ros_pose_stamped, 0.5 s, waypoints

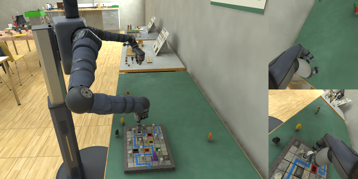R 268 -333 75, 1 1 -100, 37 93 1, 3, tips 15 34 124, 16 58 126, 7 45 63, -10 43 56, -22 42 51. L 601 399 142, 0 0 -100, -37 93 0, 8, tips 15 -30 124, 15 -64 126, 6 -43 74, -10 -40 66, -21 -39 60. Base. Camera -73 -1124 732, 33 82 -46, 92 -39 -3
right_pose: {position: {x: 0.2680, y: -0.3328, z: 0.0751}, orientation: {x: 0.187, y: 0.982, z: 0.006, w: 0.005}}
right_gripper: {position: 0.0025}
right_thumb: {thumb_x: 0.0149, thumb_y: 0.0339, thumb_z: 0.1245}
right_index: {index_x: 0.0160, index_y: 0.0575, index_z: 0.1257}
right_middle: {middle_x: 0.0068, middle_y: 0.0453, middle_z: 0.0627}
right_ring: {ring_x: -0.0105, ring_y: 0.0428, ring_z: 0.0558}
right_little: {little_x: -0.0218, little_y: 0.0416, little_z: 0.0509}
left_pose: {position: {x: 0.6014, y: 0.3994, z: 0.1423}, orientation: {x: 0.187, y: -0.982, z: 0.002, w: 0.001}}
left_gripper: {position: 0.0081}
left_thumb: {thumb_x: 0.0153, thumb_y: -0.0303, thumb_z: 0.1241}
left_index: {index_x: 0.0153, index_y: -0.0636, index_z: 0.1257}
left_middle: {middle_x: 0.0062, middle_y: -0.0434, middle_z: 0.0742}
left_ring: {ring_x: -0.0100, ring_y: -0.0403, ring_z: 0.0663}
left_little: {little_x: -0.0215, little_y: -0.0388, little_z: 0.0598}
base: {forward: 0.0000, left: 0.0000, turn_left: 0.000}

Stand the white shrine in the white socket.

right_pose: {position: {x: 0.2672, y: -0.3326, z: 0.0718}, orientation: {x: 0.181, y: 0.983, z: 0.006, w: 0.004}}
right_gripper: {position: 0.0000}
right_thumb: {thumb_x: 0.0167, thumb_y: 0.0514, thumb_z: 0.1186}
right_index: {index_x: 0.0187, index_y: 0.0402, index_z: 0.1191}
right_middle: {middle_x: 0.0068, middle_y: 0.0453, middle_z: 0.0626}
right_ring: {ring_x: -0.0107, ring_y: 0.0431, ring_z: 0.0554}
right_little: {little_x: -0.0213, little_y: 0.0412, little_z: 0.0510}
left_pose: {position: {x: 0.6001, y: 0.3990, z: 0.1425}, orientation: {x: 0.180, y: -0.984, z: -0.001, w: 0.001}}
left_thumb: {thumb_x: 0.0154, thumb_y: -0.0302, thumb_z: 0.1241}
left_index: {index_x: 0.0152, index_y: -0.0635, index_z: 0.1256}
left_middle: {middle_x: 0.0061, middle_y: -0.0434, middle_z: 0.0738}
left_ring: {ring_x: -0.0100, ring_y: -0.0404, ring_z: 0.0663}
left_little: {little_x: -0.0213, little_y: -0.0387, little_z: 0.0599}
base: {forward: -0.0001, left: -0.0001, turn_left: 0.000}
